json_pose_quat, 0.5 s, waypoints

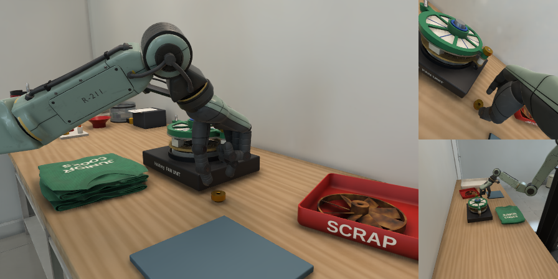R 528 -331 62, 0 0 -100, 98 -18 0, 24, tips 19 26 149, 20 86 150, 8 52 89, -13 48 80. Base. Camera 81 -676 269, 75 62 -24, 63 -77 -2
{"arm": {"position": [0.528, -0.331, 0.062], "rotation": [0.000, -0.769, -0.639, -0.001], "gripper": 0.024, "thumb": [0.019, 0.026, 0.149], "index": [0.020, 0.086, 0.150], "middle": [0.008, 0.052, 0.089], "ring": [-0.013, 0.048, 0.080]}, "base": [0.000, 0.000, 0.000]}

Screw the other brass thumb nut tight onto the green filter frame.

{"arm": {"position": [0.528, -0.331, 0.020], "rotation": [-0.001, -0.769, -0.639, -0.001], "thumb": [0.020, 0.026, 0.148]}}
